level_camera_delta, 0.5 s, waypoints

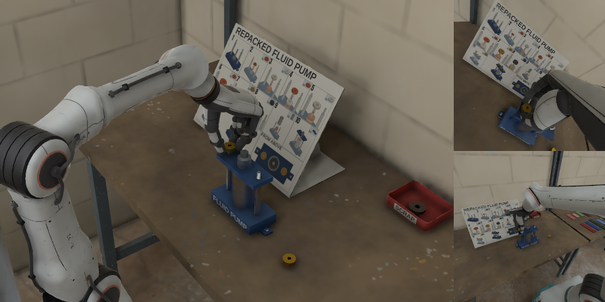R 7 936 1267, 0 100 0, 80 0 60, 20, tips 22 44 177, 34 85 178, 9 85 178, -14 60 80, -31 59 72. Base. Camera 1104, 0 60 80, 100 0 0

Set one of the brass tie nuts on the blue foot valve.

R500504501500500500495t500501500i500499499m500499499r500500500l501500500 B500500500
